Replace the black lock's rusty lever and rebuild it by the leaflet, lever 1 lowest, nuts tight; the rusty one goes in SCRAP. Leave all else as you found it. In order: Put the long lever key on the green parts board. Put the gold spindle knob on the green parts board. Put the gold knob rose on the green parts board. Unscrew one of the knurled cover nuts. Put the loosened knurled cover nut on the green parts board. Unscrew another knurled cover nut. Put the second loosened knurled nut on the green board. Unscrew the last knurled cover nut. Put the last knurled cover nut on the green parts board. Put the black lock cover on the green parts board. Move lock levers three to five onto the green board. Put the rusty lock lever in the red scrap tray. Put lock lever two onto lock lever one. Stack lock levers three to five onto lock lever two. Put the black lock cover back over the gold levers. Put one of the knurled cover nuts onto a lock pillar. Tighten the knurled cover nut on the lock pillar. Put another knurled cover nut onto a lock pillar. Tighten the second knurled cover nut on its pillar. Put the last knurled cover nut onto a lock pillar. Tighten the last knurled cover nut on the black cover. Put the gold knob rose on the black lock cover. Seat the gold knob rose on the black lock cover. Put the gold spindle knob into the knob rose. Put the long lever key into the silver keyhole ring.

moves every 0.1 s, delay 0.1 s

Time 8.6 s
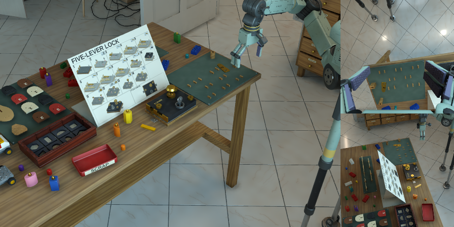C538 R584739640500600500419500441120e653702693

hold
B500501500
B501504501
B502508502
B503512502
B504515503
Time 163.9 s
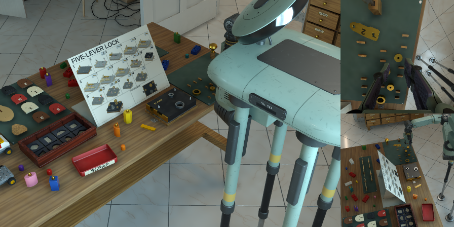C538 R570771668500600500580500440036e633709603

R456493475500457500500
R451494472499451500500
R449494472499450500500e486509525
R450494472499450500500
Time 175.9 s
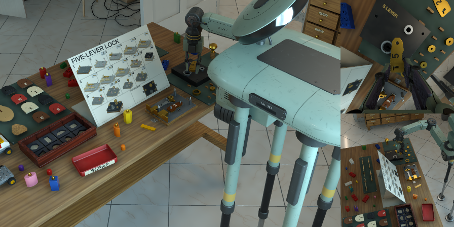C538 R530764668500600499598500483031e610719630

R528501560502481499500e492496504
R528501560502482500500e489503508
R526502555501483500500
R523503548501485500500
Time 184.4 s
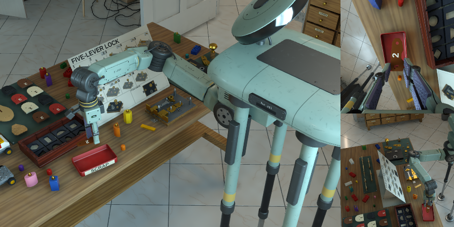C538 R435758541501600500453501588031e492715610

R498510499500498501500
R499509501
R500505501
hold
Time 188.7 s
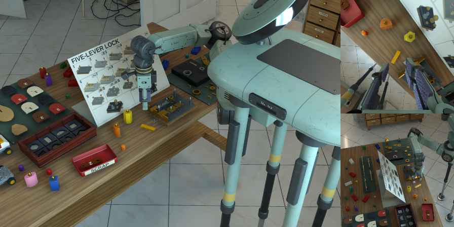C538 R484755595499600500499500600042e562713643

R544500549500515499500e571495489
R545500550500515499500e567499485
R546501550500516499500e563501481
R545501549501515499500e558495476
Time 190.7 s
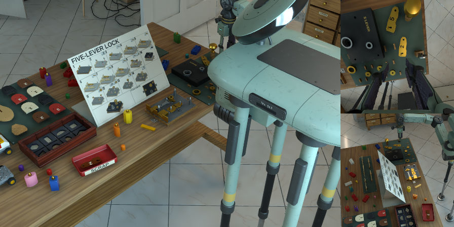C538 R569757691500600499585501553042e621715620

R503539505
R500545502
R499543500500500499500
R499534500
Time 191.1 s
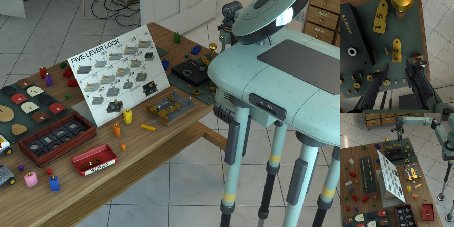C538 R571771695500600500586500551042e623722621

R499523499
R500515500
R500507500
hold
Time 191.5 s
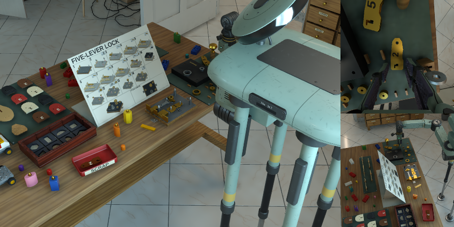C538 R571782695500600500586500550042e623727621

hold
R500501500500500500480
hold
R500501500
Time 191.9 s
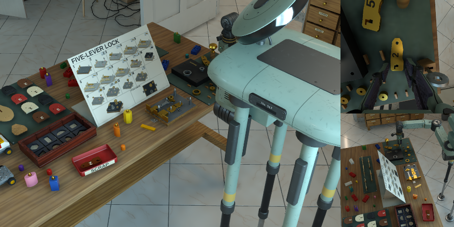C538 R571782694500600500586500551038e623727621

hold
hold
hold
hold
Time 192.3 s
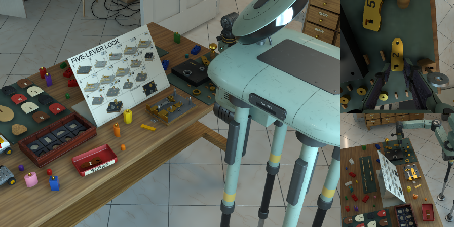C538 R571782694500600500586500550032e623727621

hold
R500497500
R500489500
R500478500
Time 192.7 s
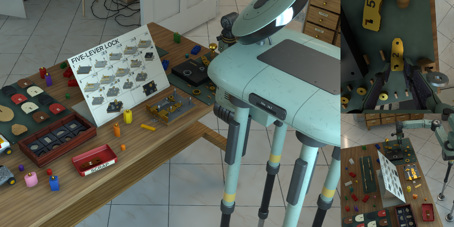C538 R571782694500600500586500550031e623727621

R499468499
R496465496500502500500
R491472490500505500500
R484482482500509500500
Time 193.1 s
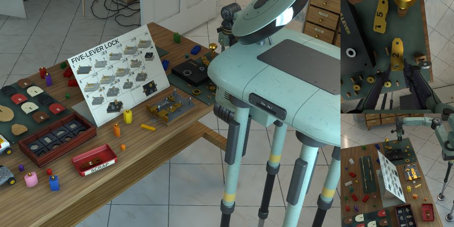C538 R570769693500600500587500549031e622721621

R476491471500513500500
R469495463500517500500e504495494
R463497456499520501500e503494495
R460497453499522501500
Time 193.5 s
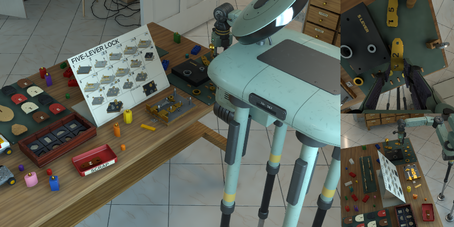C538 R559765680501600501595499530031e624717618

R459497452499523501500
R458497451499523500500
R459497452499522500500
R458497452500522501500
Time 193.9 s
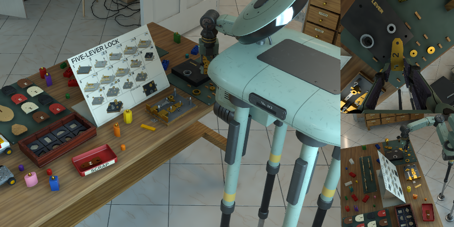C538 R543764660501600500600499498031e623711617

R458497452500523501500e485495512
R458497451499523501500e482498516
R459497452499522501500e476503522
R459496452499522501500e470496521
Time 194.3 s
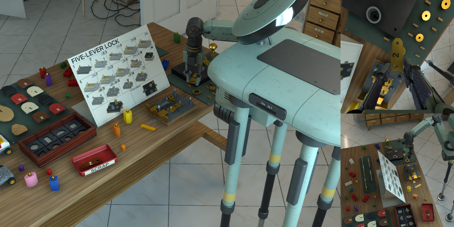C538 R527763639501600500594500466031e616707621

R458497452499522501500e464500525
R462498457499520500500e463494521
R467498462499518500500e465492517
R475501471500514501500e472499514
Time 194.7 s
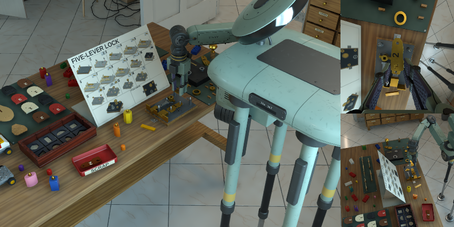C538 R511762620501600500580499440031e602705630

R482507479500510501500e478507514
R488516487500506501500e485509511
R495524495499503500500
R498525498
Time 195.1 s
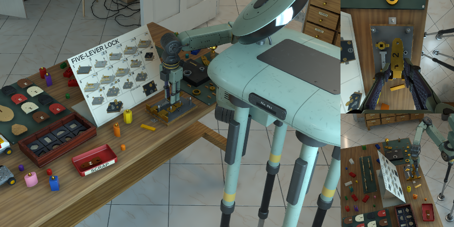C538 R504766612500600500572500430031e592706635

R500519500
R500511500
hold
hold
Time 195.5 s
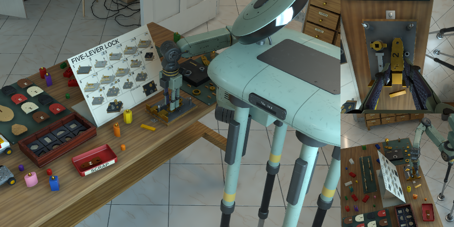C538 R504774612500600499571499430031e591708636

hold
R500505500
R500509500
R500511500
R500509500
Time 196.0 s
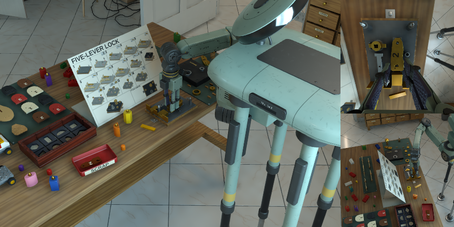C538 R504776612500600499571499430031e591709637

R500506500
hold
hold
R500501500501500500510
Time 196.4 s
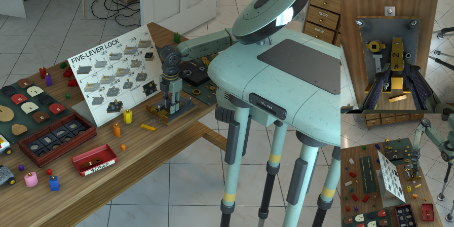C538 R504778612500600499571499430031e591710637

hold
hold
R500500500
R500495500
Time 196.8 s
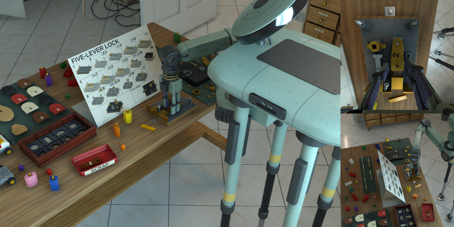C538 R504778612500600500571500430042e591710637

R500487500
R500477501
R500467502
R503466506499498500500e506494495
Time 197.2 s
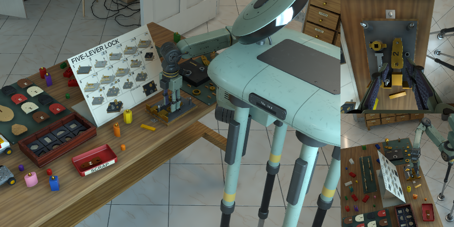C538 R504773612500600500571500430042e591708636

R507474512499496500500
R512485524500492500500
R517495537500488500500
R523500549500485500500
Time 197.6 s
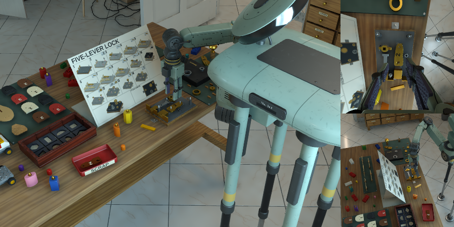C538 R507762617500600500575500434042e595707634

R527503556500483500500
R529503559501482499500
R529503559501481499500e518513493
R529503559501481500500e515503491
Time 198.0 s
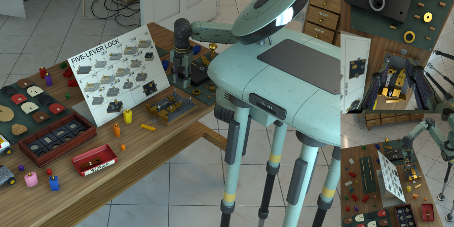C538 R517762640500600499589500454042e606716632

R529502561501481500500
R529502560501481500500
R528503559501481500500e499501501
R530503561501481499500e496494501
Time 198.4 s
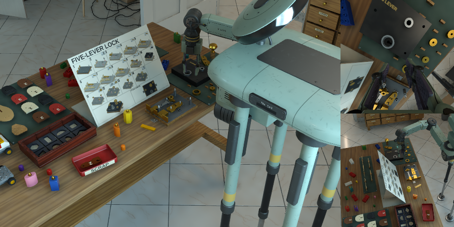C538 R528763664499600499598500479042e610719630

R529502561502481499500e492496504
R527502558501482500500
R526502556501482500500
R524504550501484500500
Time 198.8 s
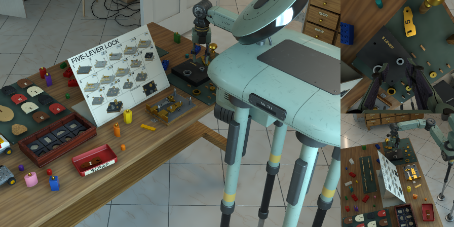C538 R539764689500600499600500506042e607718632

R518506540502487500500
R512514528502491500500
R507524518502495499500
R503531509501498499500
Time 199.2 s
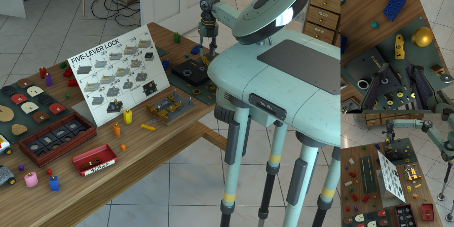C538 R548767706500600499597501525042e601721636

R500532504
R500527501
R500520500
R500511499
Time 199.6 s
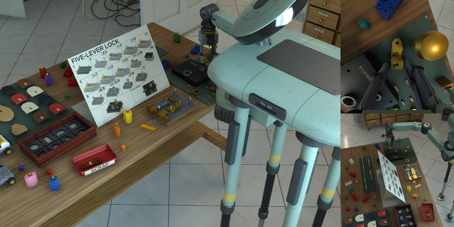C538 R548780709500600500596500526042e602727637

R499504499
hold
hold
R499501500500499500480
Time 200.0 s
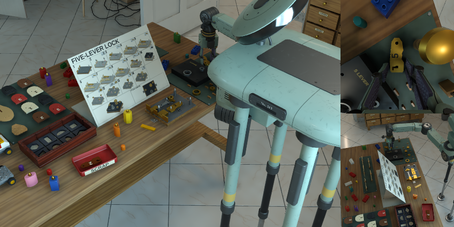C538 R548782709500600500597500526042e602728636

hold
R500501500
hold
hold
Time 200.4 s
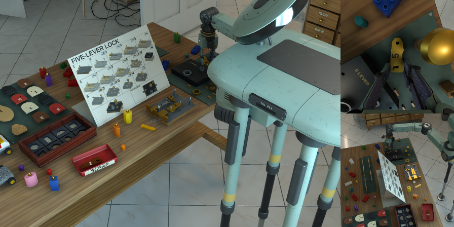C538 R548782708500600500596500527032e602729636

hold
hold
hold
R500497501
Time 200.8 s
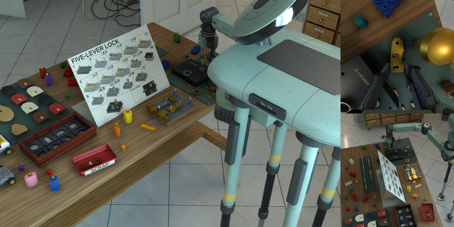C538 R548782708500600500596500527032e602729636

R500489501
R500477500
R500465499
R498463495500502500500
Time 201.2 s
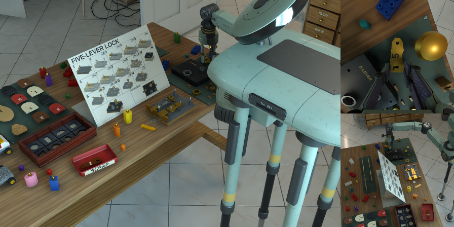C538 R548776709500600500596500527031e602726636

R495469490500504500500
R490480480500506500500
R485489469500510500500
R479494458500513500500
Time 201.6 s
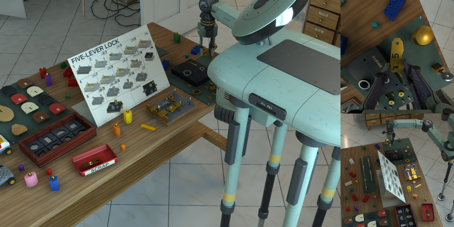C538 R545765703500600500598500520031e602720635

R476497449499516501500
R472497442499518501500
R472497441499519500500e510494492
R472497442499518500500
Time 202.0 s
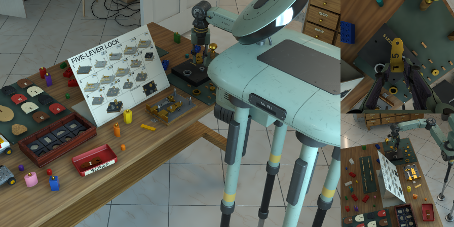C538 R536764681500600501600500497031e609717630

R472498442499518501500
R472498441499519501500
R471497442499519500500
R471497443499518500500
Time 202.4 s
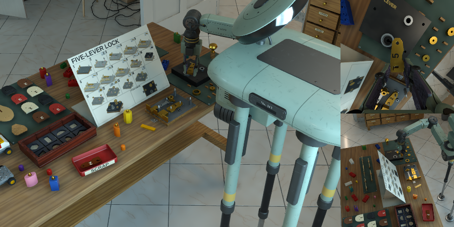C538 R525763657500600501596500471031e610712628

R471498441499518500500e486484502
R472497441500518501500e483497509
R472497444500518501500e479497511
R474498449499517501500e476496512
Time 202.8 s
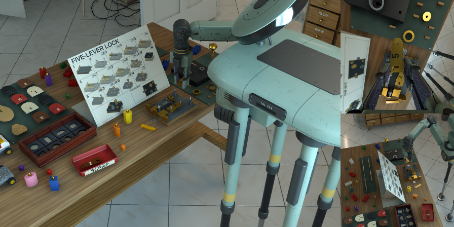C538 R514762633500600501585500448031e605707629

R478498455499514500500e474500514
R482501464499511500500e477500512
R486507473499509500500
R491516483499506500500
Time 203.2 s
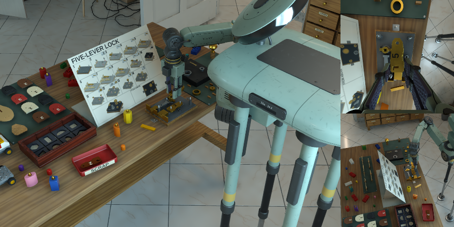C538 R506762615501600500574500432031e595706634

R496524492
R499525497
R500520500
R500511500
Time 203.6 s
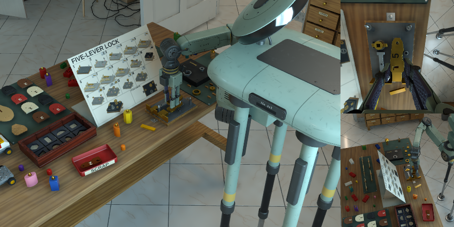C538 R504772612500600500571499430031e591706635

R500504500
hold
hold
R500504500
R499508500
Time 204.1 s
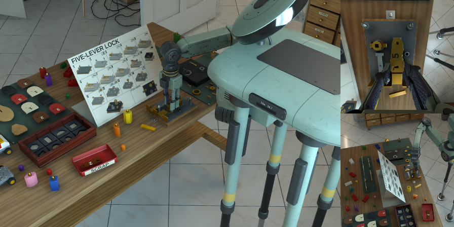C538 R504774612500600500571500430031e591707636

R499509500
R500506500
R500504500
R500501500
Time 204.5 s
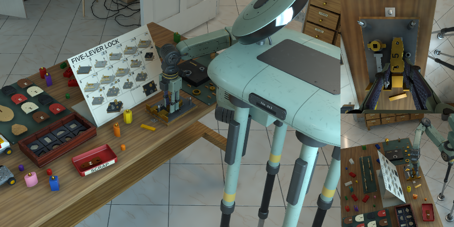C538 R504777612500600500571499430031e591708637

hold
hold
R500501500500500500510
R500501500500500500509
hold
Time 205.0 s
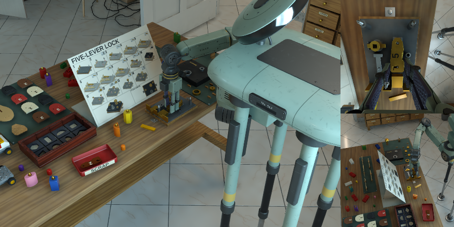C538 R504777612500600500571500430033e591709637

hold
R500500500
hold
R500496500
R500488500
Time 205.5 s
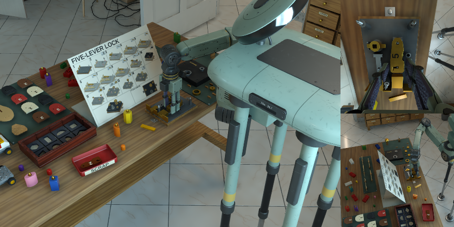C538 R504777612500600500571500430041e591709637

R500477501e503494497
R501468502e503492495
R503468506500498500500
R507476512500496500500
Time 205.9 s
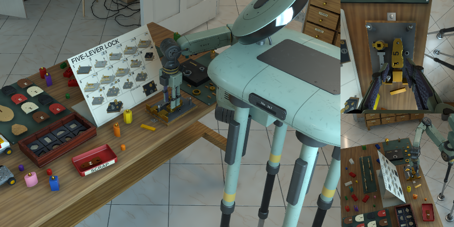C538 R504769612500600500571500430041e592706635

R512486523500492500500
R519495536500489500500
R524501546500485500500
R528503553500483500500
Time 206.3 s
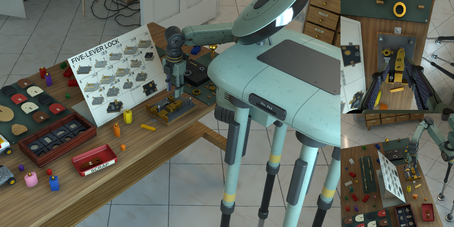C538 R510762624500600500580500440041e601710632

R530503557501481499500e523525495
R530503557501481499500e519514493
R530503558501481499500e517502490
R531503559501481500500e512501492
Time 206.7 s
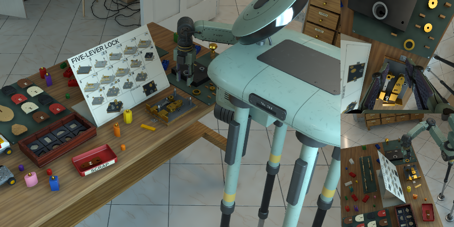C538 R520763644500600499592500460041e608717631

R530503558501482500500e507508497
R530504558501482500500e502509501
R526503551501483499500e500496499
R523502544501485500500e498491499
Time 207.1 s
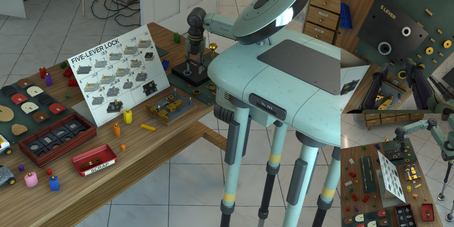C538 R532764669500600499599500485041e612719629

R518504536501488500500e497497501
R513509526501492500500e498505503
R507515516501495499500e499509503
R503521507
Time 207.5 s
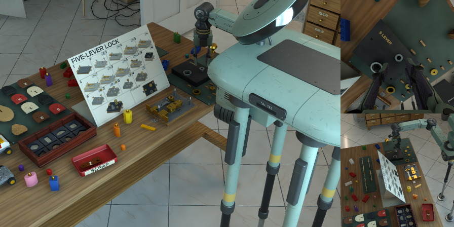C538 R540766684500600499600500502041e611719630

R500523502501499500500
R500518500
R500511500
hold
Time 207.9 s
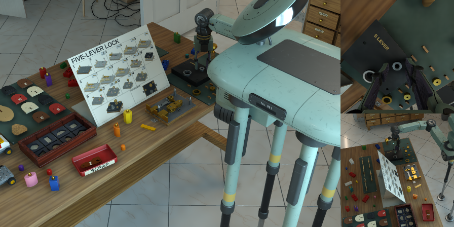C538 R541775686500600500600500505041e611723630

hold
hold
R499500500500500500472
hold
R500500500
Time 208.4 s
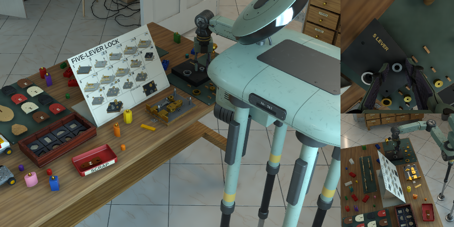C538 R541776686500600500600500505040e611723630

hold
hold
hold
hold
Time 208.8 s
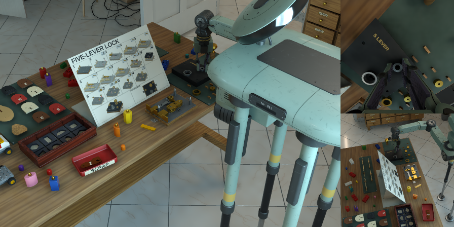C538 R541776686500600500600500505022e611723630

hold
hold
hold
R500495500
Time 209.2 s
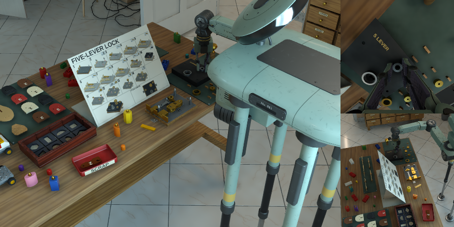C538 R541776686500600500600500505022e611723630

R500488500
R499477499
R499467497500499500500
R499466492500495500500
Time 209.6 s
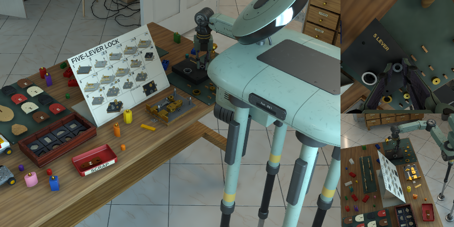C538 R541771686500600500600500505022e611721630

R497472484500489501500
R494483472500481501500
R490489459500471500500
R482491451500464500500e507491492
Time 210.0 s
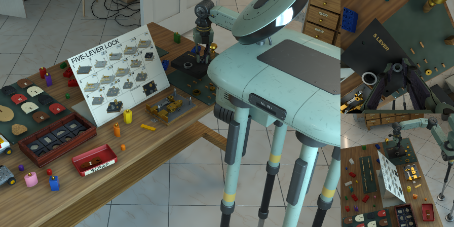C538 R539760679500600500598500520022e612716628

R471492448499459500500e499488497
R463492449499457500500e489491505
R457493450499456500500
R456493452499457501500
